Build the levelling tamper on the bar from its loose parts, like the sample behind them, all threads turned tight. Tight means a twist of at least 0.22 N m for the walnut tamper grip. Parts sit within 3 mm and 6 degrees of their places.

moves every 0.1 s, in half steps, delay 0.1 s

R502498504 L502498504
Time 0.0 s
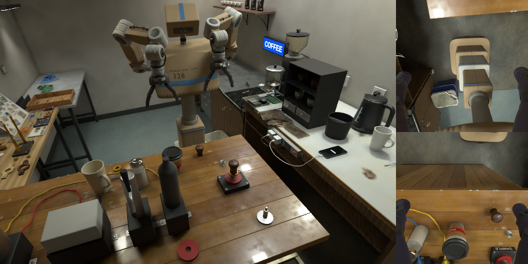C533 R451619502500600500596500527126t500426646i500574647e412545543 L521613527500600500404500473126t500575646i500426647e542541584

B500499502
R499498504 B501497509
L499498504 B503494518
B505490528
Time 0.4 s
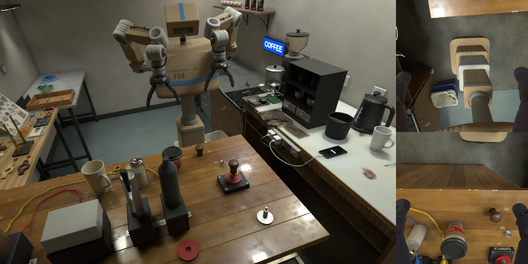C533 R453619501500600500596500529126t500426646i500574647e413545540 L523613528500600500404500471126t500575646i500426647e542541585

B506487536
B507484545
B508482552
B509480559
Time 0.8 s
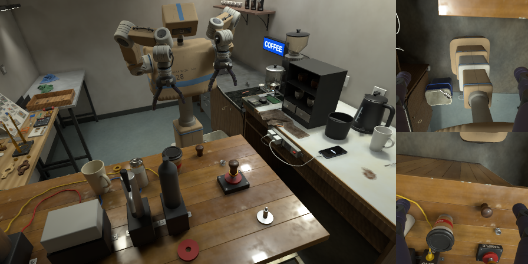C533 R463619494500600500591500541126t500426646i500574647e418545528 L529613530500600500409500459126t500575646i500426647e540541589

B511478566
B512475571
B513474575
B513473579
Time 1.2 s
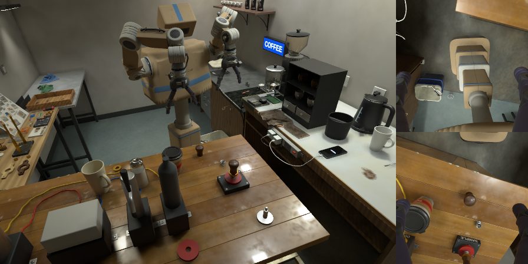C533 R480619487500600500581500559126t500426646i500574647e429545511 L537613535500600500419500441126t500575646i500426647e536541595

B514472582
B514471583
B515471585
B515471585
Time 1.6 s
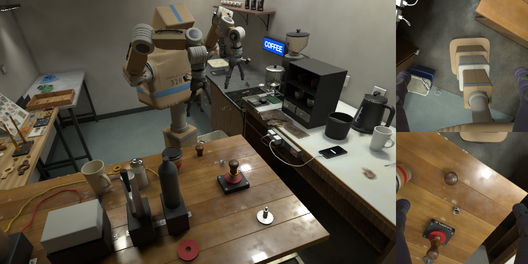C533 R502619483500600500564500577126t500426646i500574647e447545494 L546613543500600500436500423126t500575646i500426647e531541601

B514472582
B513473578
B513474575
B512476569
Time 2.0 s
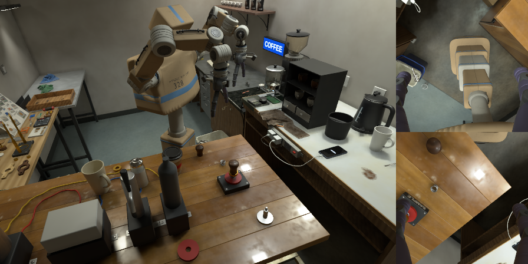C533 R524619484500600500544500590126t500426646i500574647e468545481 L552613553500600500456500410126t500575646i500426647e524541606

B510478564
B509480559
B508482552
B507485543
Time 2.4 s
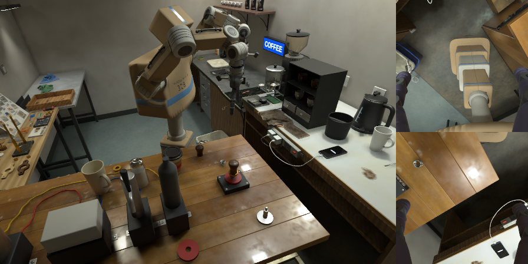C533 R540619488500600500527500596126t500426646i500574647e485545476 L555613561500600500472500404126t500575646i500426647e518541609

B506488535
B504491526
B502494517
B501497509
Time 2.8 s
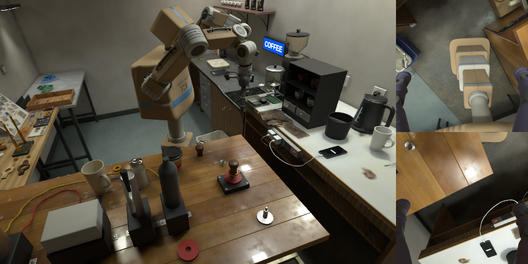C533 R547619491500600500519500598126t500426646i500574647e493545474 L556613565500600500480500402126t500575646i500426647e515541609

hold
hold
hold
hold
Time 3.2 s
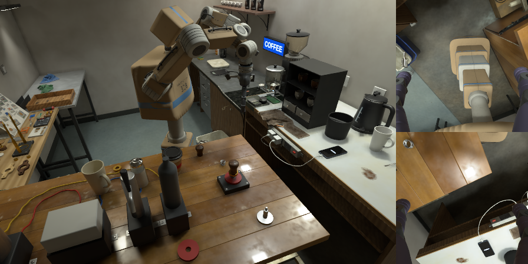C533 R547619492500600500519500598126t500426646i500574647e493545474 L556613566500600500481500402126t500575646i500426647e515541609

R501502483498492499500t500509500i500491500
R504504462496480499500t500512500i500488500
R509508442492470497500t500511500i500489500
R512512429490466497500t500508499i500490499
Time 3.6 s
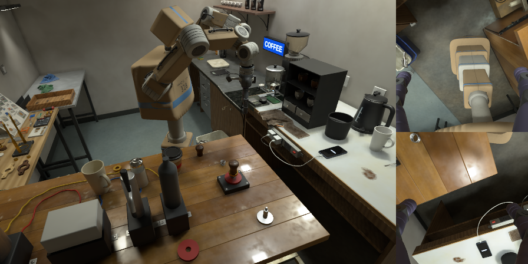C533 R549620484501600497506502600109t500437646i500562647e493545473 L556613566500600500481500402126t500575646i500426647e515541609

R508514423490464500500t500506500i500489500
R506512424490462500500t500505500i500489500
R503512424488462499500t500506500i500488500
R501512423488462499500t500507500i500489500e502518471
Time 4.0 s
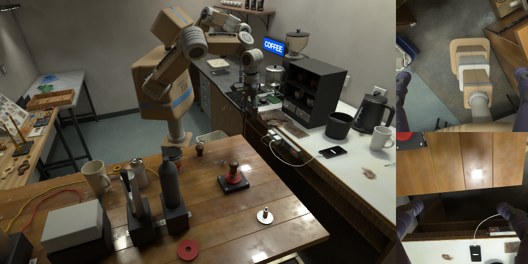C533 R551624467503600491479509597089t500444646i500550647e492546469 L556613566500600500481500402126t500575646i500426647e515541609

R498510423490462500500t500508500i500489500e503522467
R494512422490462500500t500508500i500488500e498520466
R491512423487462500500t500508500i500488500e496516466
R488512423486462502500t500508500i500488500e493518467
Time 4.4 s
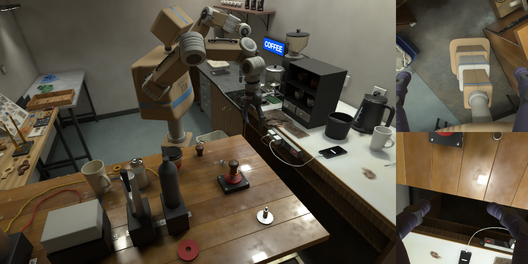C533 R551627449506599485453516587065t500454646i500536647e491550461 L556613565500600500481500402126t500575646i500426647e515541609

R487510422488462503500t500508500i500495500e496520469
R487510422486462505500t500511500i500494500e496522472
R491510423486464505500t500512500i500496500e499524474
R492510421486462505500t500508500i500499500e502526474
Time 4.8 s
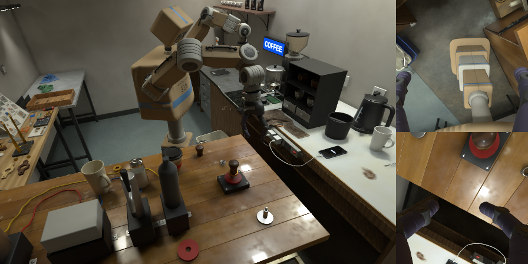C533 R549630432508597478430521569045t500467646i500528647e488554454 L556613566500600500481500402126t500575646i500426647e515541609

R496508424486464505500t500511497i500481494e504528475
R497508425486464505500t500504500i500499500e507530478
R498506423486464505500t500513496i500482494e512532481
R501506420485462506500t500499501i500508502e513534487
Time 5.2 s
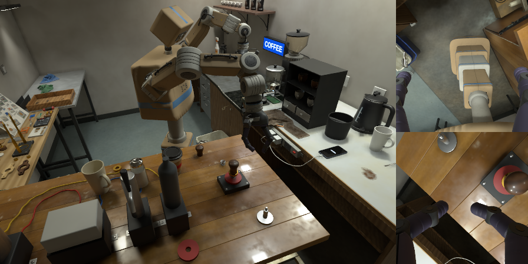C533 R548632414511596472414523546026t500476645i500519645e488559448 L556613565500600500481500402126t500575646i500426647e515541609

R502506421484462508500t500497501i500507502e519536492
R503506424484464508500e524538495
R503508427486464509500e524544498
R502512431486464509500e530548500
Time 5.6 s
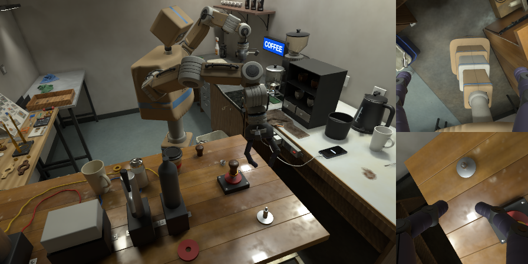C533 R549635396513593466404520519035t500474646i500525647e492567446 L556613566500600500481500402126t500575646i500426647e515541610

R502520438484464511500e526550502
R500530447483464509500e522548497
R500540460484464511500e510546490
R497550470484464511500e501542483
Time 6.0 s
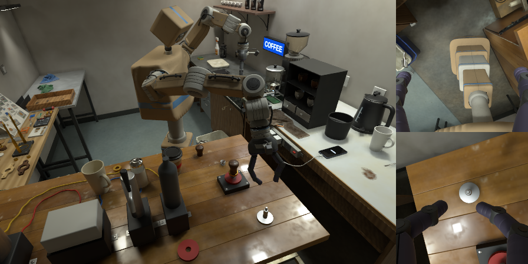C533 R550641384515591460401513491035t500474646i500526647e495576445 L556613566500600500481500402126t500575646i500426647e515541610

R496558482484466511500e490538477
R496562492484468511500e487540475
R497552500487474507500e489536479
R495542504490480507500
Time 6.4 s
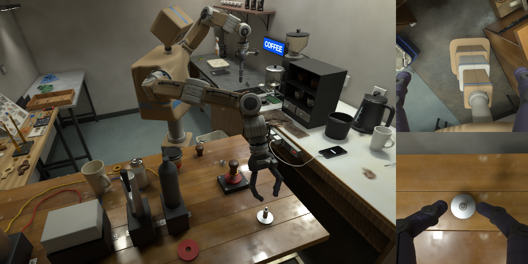C533 R551654380517587455405502468036t500474646i500526647e491583439 L556613565500600500481500402126t500575646i500426647e515541610

R496522505
hold
hold
hold
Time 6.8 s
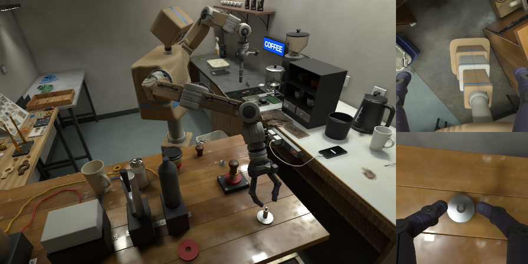C533 R551657380518587454407500464036t500474646i500526647e491584438 L556613566500600500481500402126t500575646i500426647e515541610

hold
hold
R494494505
R491492508
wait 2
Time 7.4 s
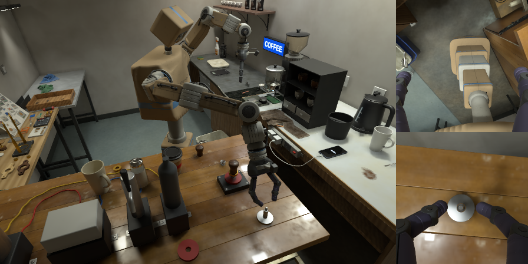C533 R550657381518587454407500464036t500474646i500526647e490584438 L556613565500600500481500402126t500575646i500426647e515541610

hold
R496510505
R496524505e509530502
R496532505e507534500
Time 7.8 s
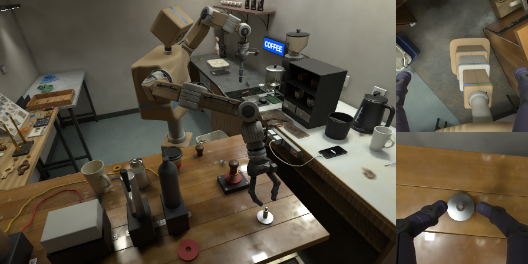C533 R550659381518587454407500464036t500474646i500526647e490586437 L556613566500600500481500402126t500575646i500426647e515541610

R495534504e509534502
R496530505e508530503
R496530505
R495530504
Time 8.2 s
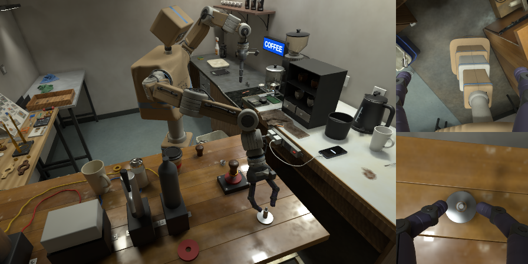C533 R550666381518587454407500464036t500474646i500526647e490591437 L556613565500600500481500402126t500575646i500426647e515541610

R496526505
R496514505
hold
hold
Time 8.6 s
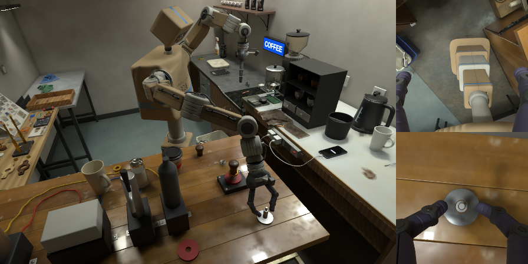C533 R550672381518587454407500464036t500474646i500526647e491594437 L556613565500600500481500402126t500575646i500426647e515541610

hold
hold
Rt500505500i500495500
hold
Ri500494500
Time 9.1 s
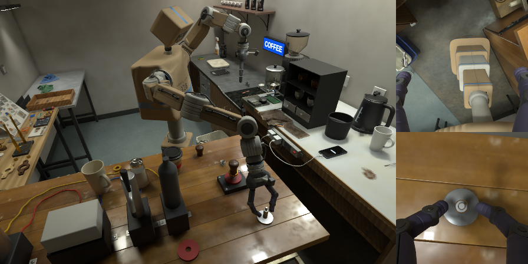C533 R550672381518587454407500464029t500477646i500523647e491594437 L556613566500600500481500402126t500575646i500426647e515541610

Rt500505500i500494500
Ri500495500
Rt500504500i500494500
Rt500505500i500494500
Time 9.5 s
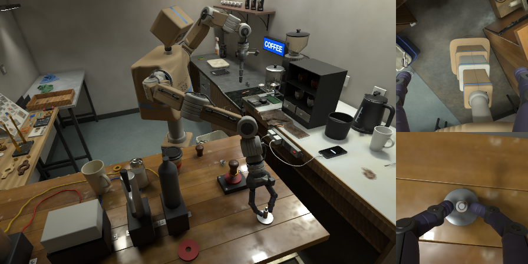C533 R550671381518587454407500464018t500482646i500517647e491594437 L556613566500600500481500402126t500575646i500426647e515541610

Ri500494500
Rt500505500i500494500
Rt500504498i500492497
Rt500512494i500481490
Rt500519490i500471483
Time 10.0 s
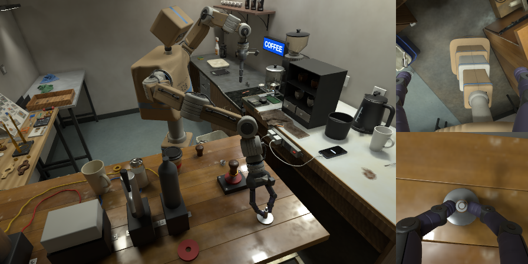C533 R550672381518587454407500464011t500485646i500512647e491594437 L556613566500600500481500402126t500575646i500426647e515541610

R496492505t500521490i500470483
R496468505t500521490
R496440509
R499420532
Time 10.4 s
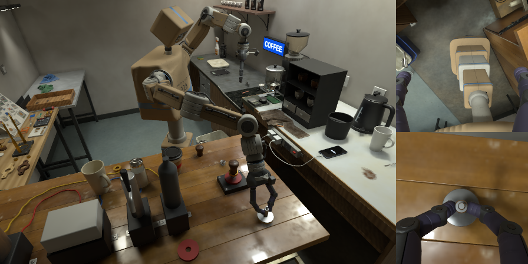C533 R551666381518587454407500464000t500493643i500504643e490591437 L556613565500600500481500402126t500575646i500426647e515541610

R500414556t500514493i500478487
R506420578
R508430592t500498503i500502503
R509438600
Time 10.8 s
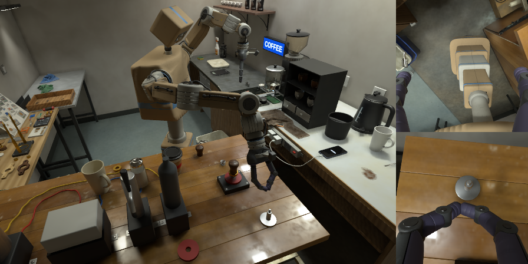C533 R552650395519586453407501464000t500492644i500504644e488581437 L556613566500600500481500402126t500575646i500426647e515541610

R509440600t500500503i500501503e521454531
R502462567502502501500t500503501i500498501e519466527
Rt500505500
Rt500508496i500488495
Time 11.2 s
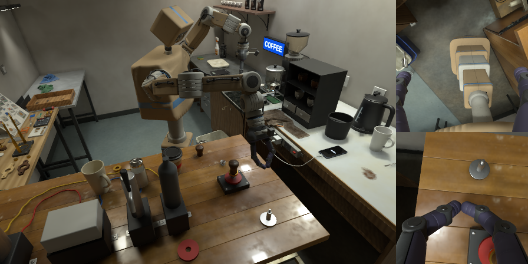C533 R554642409518587453406500465000t500492647i500506647e489574440 L556613566500600500481500402126t500575646i500426647e515542609

Rt500508496
Rt500504498i500493497
hold
R496496505t500503498i500495497
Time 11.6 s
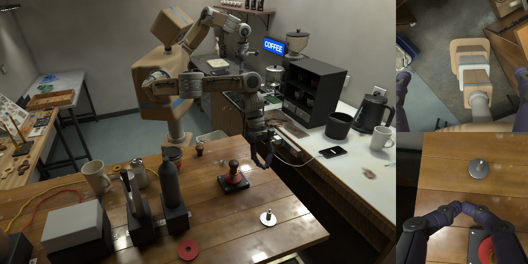C533 R554643408518587454406500465000t500493646i500505647e489574440 L556613565500600500481500402126t500575646i500426647e515541609

R496504489500498500500t500500499i500499498
R496516466500496500500t500490500i500510500
R495530441500492500500t500482500i500519500
R494540422498490499500t500482500i500520501
